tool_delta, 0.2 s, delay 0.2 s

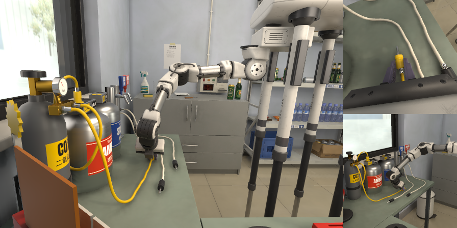R -72 373 790, 3 76 65, 100 1 -5, 20. Base. Camera 390, 1 22 98, 100 -3 0

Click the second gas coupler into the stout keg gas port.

R523500473500498501480 B500500500
